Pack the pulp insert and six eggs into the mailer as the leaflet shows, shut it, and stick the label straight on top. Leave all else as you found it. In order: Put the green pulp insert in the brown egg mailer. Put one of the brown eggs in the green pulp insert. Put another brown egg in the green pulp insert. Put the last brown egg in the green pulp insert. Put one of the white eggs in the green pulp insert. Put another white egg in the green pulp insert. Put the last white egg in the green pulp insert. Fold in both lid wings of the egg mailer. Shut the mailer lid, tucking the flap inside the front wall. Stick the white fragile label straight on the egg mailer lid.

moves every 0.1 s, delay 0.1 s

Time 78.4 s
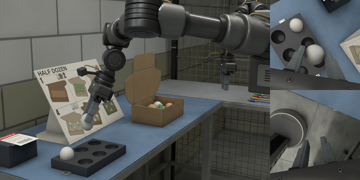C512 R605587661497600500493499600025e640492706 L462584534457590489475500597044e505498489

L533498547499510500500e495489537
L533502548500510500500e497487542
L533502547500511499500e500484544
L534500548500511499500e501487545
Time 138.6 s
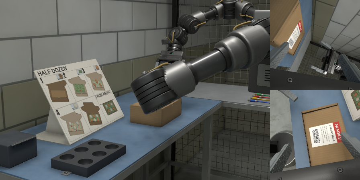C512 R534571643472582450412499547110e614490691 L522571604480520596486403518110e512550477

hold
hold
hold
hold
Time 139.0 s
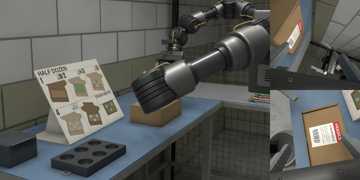C512 R534571643472582450412499547110e614490691 L522571604480520596486403518110e512550477

hold
hold
hold
hold
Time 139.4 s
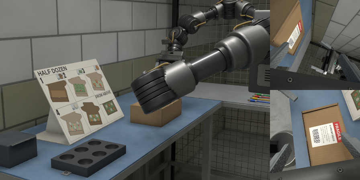C512 R534571643472582450412499547110e614490691 L522571604480520596486403518110e512550477

done
